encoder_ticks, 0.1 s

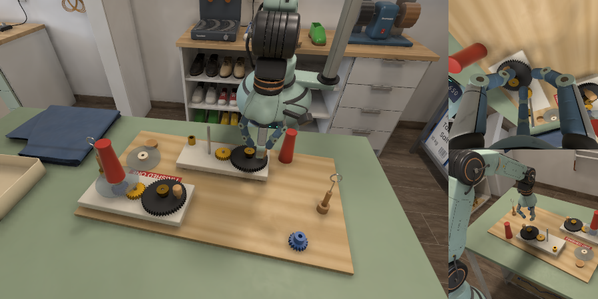R joints -4 17 100 -1 53 56, 465 34 944, 1 0 -100, 62 -78 0, 32, tips 0 -24 146, 21 12 146, -21 12 146. Torso joints 212. Base. Camera 924 84 1318, -73 -22 -65, -30 95 1
2000,2237,3187,2036,2649,2688,32,0,-24,146,21,12,146,-21,12,146,212,0,0,2048

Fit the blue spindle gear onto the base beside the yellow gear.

1964,2307,3081,2029,2686,2659,33,0,-24,146,21,11,146,-22,12,146,212,0,0,2048
